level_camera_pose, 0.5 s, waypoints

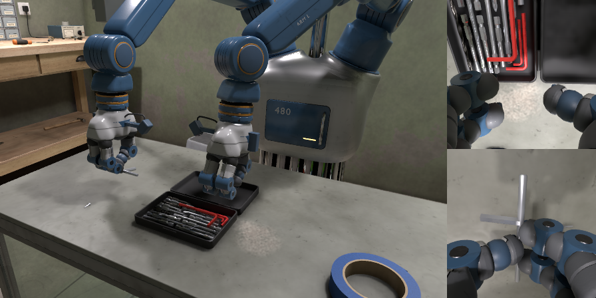R -217 287 623, -4 100 -7, -47 -8 -88, 0, tips 0 -10 108, 15 7 111, -15 7 111. L 15 280 528, -6 99 -13, 46 14 88, 34, tips 0 30 108, 16 -27 109, -16 -27 109. Camera 1063, 1 37 93, 100 -2 0
R446572406496600493453492412000t500500500i500500500m500500500 L504570382494599487546514588034t500500500i500500500m500500500

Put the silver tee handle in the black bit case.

R463570390496600493453492412001t500505496i500497498m500497498 L531564379495599489546512588047t500506500i500493500m500493500
